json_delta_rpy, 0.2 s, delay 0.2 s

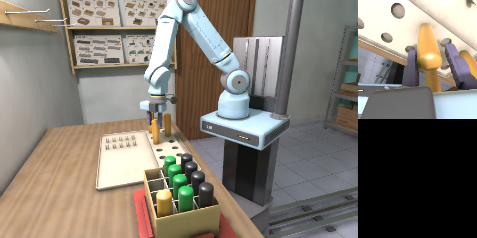R 448 -109 109, 5 2 -100, 26 -97 0, 38. Camera 996 536 427, -68 -66 -33, -69 72 -2

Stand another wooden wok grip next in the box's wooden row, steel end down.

{"arm": {"position": {"x": 0.0, "y": 0.0, "z": 3.0}, "grip": 0.34}}
